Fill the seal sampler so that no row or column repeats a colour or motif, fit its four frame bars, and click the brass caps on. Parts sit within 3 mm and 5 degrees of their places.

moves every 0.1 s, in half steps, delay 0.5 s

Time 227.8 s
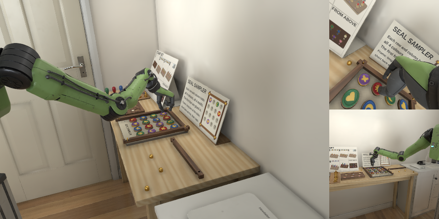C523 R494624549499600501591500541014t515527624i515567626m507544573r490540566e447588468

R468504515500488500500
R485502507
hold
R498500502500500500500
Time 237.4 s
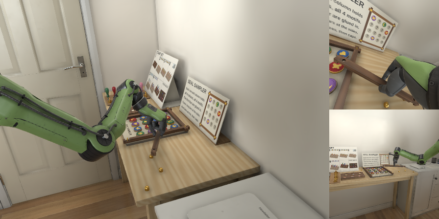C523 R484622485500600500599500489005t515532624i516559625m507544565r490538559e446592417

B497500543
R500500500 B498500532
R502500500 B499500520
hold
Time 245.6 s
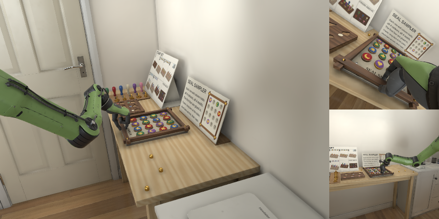C523 R446633519500600501597500526005t515531624i516558625m507544565r490538559e428595438

hold
R498502500
R498504500
hold
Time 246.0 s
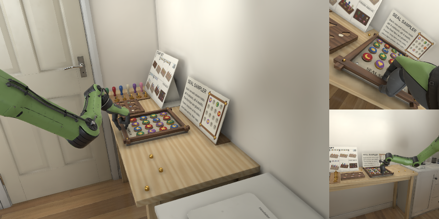C523 R445633520499600502597500526005t515531624i516558625m507544565r490538559e428595438

R500504500
hold
hold
Rt502512497i502488496
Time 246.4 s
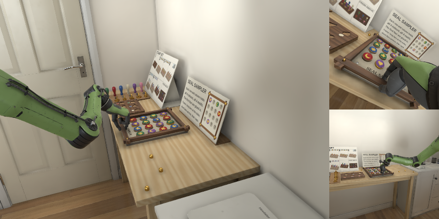C523 R445634519500600502597500526005t515531623i516559626m507544565r490538559e428595438

Rt501504499i501496499
Rt500499500i500501500
Rt500498500i500502500
Rt500497500i499503500
Rt500496500i499504500
Rt500497500
Rt500501500i499504500
R500498500500502500500
R500478500500506500500i500504500
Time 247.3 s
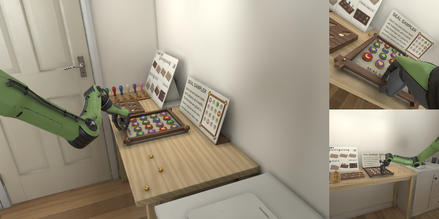C523 R445634520500600502597500526008t515529624i516560626m507544565r490538559e428595438

R500458500500512500500i500503500m500500501r500500501
R500448500500512500500t500499500m500501503r500501504
R500452500500510500500m500501504
R500470500500506500500m499501504r500501504
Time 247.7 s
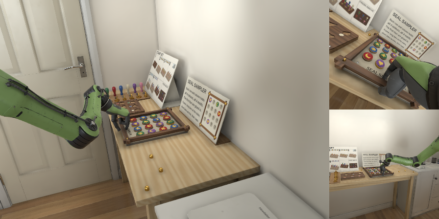C523 R445634519500600502597500526011t515527624i516563625m507544565r490538559e428595438

Rt500499501m500498505r500501503
Rm500498504r500501503
Rm500499504
Rm500501501
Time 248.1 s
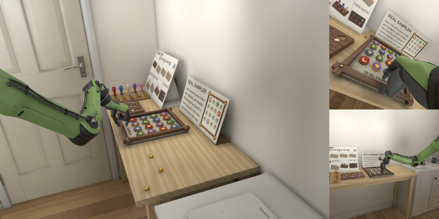C523 R445625519500600502598500518013t515528624i515567625m507545567r490539561e429593441

Rt500496501i500505502m499501505
Rt500484502i500518502m499505523
Rt500471501i503527501m498527544
Rt501467497i507531497m497548545
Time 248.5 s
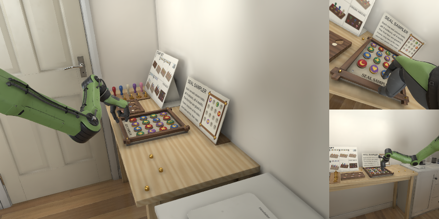C523 R445623519500600502599500516013t515527625i515567625m507543573r490540566e429592442

Rt501476496i507521497m498555528
Ri506512497m503535508
Rm503519500
Ri501501500
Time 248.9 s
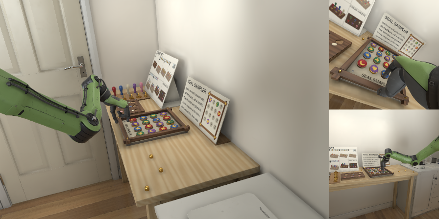C523 R445623519500600502599500516039t514512627i516584628m505548598r490540566e429592442

hold
hold
R488500502500492500500t500510502i500495501m500495500
R476500505500484500500t500517501i500486501m500488500
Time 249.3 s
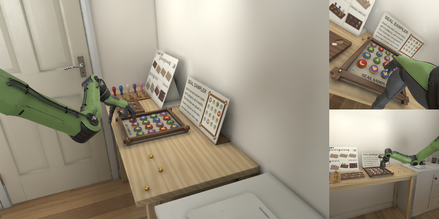C523 R445623519500600502599500516096t515489623i524604625m506602626r490540566e429592442

R463500508500474500500i500486501m500488500
R453502510498468500500t499511500i500489500m500488500
R447504511498466500500t499513500i500489500m500488500
R444502514500464500500t500515500i500489500m500488500
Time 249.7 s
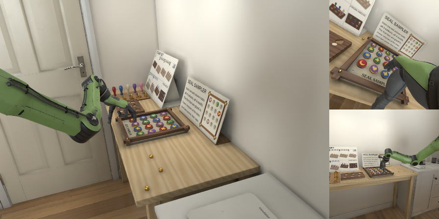C523 R444623520500600502598500519096t515490623i524605625m506605625r490540566e429592442

R442502514500464500500t500514500i500489500m500488500
R440504514500464500500t500510500i500488500m500488500
R438504515500464500500t500508500i500488500m500488500
R436504515500464500500t501500500i500498500m500499500
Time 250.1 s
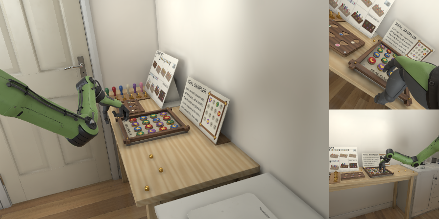C523 R435623521499600501592500540065t515508624i524588626m506589625r490540566e426596440

R434502516500464500500t501507499i500496499m500496499r500500498
R432502516500464500500t500499500m500499500r499500500
R428504517500464500500t500506499i500494499m500494499r500500499
R426504517500464500500t499500500i500498500m500498500r500500501
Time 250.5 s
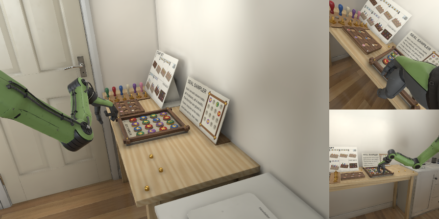C523 R422624524499600501577500564035t515523624i524572626m506574626r490540566e421599439

R424504516500464500500t500503499
R422504516500464500500t501509498i499497500m500496499r500501498
R420504518500464500500t500501500i500500501m500499500r500500501
R424504518500468500500t500505499i500497499m500497499r500500499
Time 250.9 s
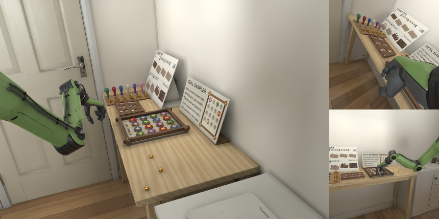C523 R407625527499600500556500583029t515526624i524568625m506570625r490540565e413603440

R435502513500474500500t499493502i501502500m500501501r500500502
R453502508500480500500i500502500
R475500505r500500501
R490500502t500498500
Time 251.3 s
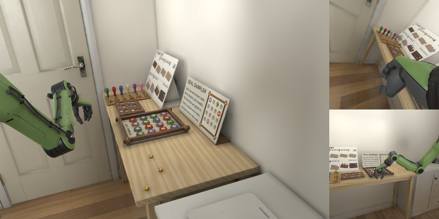C523 R391625531500600500532500595019t516532623i523566625m506567624r490541564e402606442

hold
R500502500500500500500
hold
B500500494
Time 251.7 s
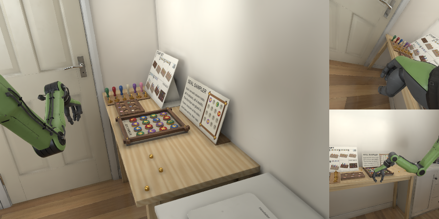C523 R381626533500600500517500598026t515526625i524568625m506568625r490541566e394606443

B500500484
B500500472
B500500461
R502500498 B500500450
B500500441
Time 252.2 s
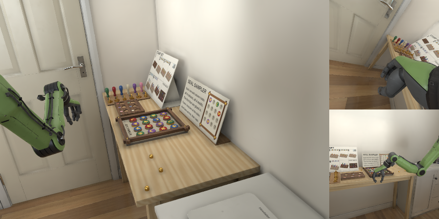C523 R381626533500600500517500599027t515526624i523568625m506568625r490540566e395606443

B500500435
R500498500 B500500430
B500500425
R502500500 B500500423
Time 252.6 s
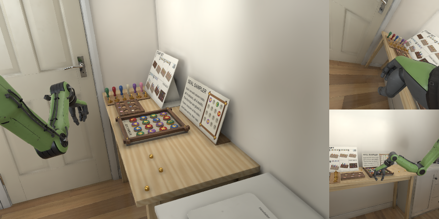C523 R396626529500600500527500596027t515526624i523568625m506568625r490540566e402606437

B500500423
B500500424
B500500426
B500500432
